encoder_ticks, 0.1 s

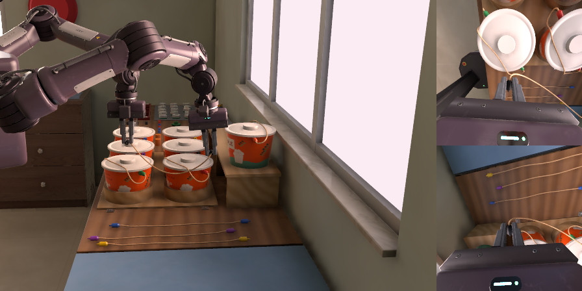R joints 119 26 -127 73 -71 26 82, 617 -223 226, 11 -2 -99, -79 60 -10, 12. L joints 121 13 -114 95 -71 29 43, 477 23 226, 0 0 -100, 80 -61 0, 12. Torso joints 704. Base. Camera -230 -1315 644, 60 75 -28, 78 -62 2
3406,2343,604,2884,1240,2342,2983,12,3428,2196,753,3124,1239,2377,2535,12,704,0,0,2048

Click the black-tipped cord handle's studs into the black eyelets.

3427,2346,590,2923,1278,2348,2844,8,3435,2209,715,3084,1239,2389,2654,8,704,0,0,2048
